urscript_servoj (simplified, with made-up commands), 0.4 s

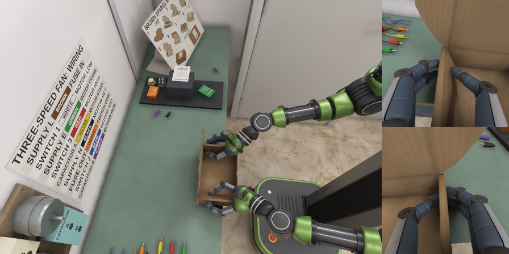R joints -11 -9 88 57 -35 44, 563 -96 886, 82 -3 -58, -1 -100 4, 3, tips 0 -13 143, 12 8 146, -12 8 146. L joints -9 -15 87 88 -32 9, 537 108 903, 92 0 -39, 1 -100 3, 19, tips 0 18 142, 12 -18 145, -12 -18 145. Torso joints 756. Base. Camera 559 306 1706, 9 -52 -85, -99 -12 -4
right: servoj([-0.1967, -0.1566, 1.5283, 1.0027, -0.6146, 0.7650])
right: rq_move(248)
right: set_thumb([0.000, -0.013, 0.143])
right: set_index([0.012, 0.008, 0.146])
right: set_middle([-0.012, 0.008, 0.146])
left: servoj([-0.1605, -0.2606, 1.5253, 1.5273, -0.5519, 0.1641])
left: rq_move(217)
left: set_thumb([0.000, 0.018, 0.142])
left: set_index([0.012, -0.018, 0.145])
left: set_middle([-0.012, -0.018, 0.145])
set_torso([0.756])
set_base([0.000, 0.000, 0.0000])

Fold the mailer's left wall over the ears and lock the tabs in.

right: servoj([-0.2059, -0.1576, 1.4840, 1.0776, -0.5720, 0.6671])
right: rq_move(255)
right: set_thumb([0.000, 0.008, 0.134])
right: set_index([0.012, -0.009, 0.138])
right: set_middle([-0.012, -0.011, 0.137])
left: servoj([-0.2401, -0.1865, 1.5816, 0.7216, -0.5694, 0.8913])
left: rq_move(255)
left: set_thumb([0.000, 0.015, 0.143])
left: set_index([0.012, -0.011, 0.144])
left: set_middle([-0.012, -0.012, 0.143])
set_torso([0.755])
set_base([0.000, 0.000, 0.0001])
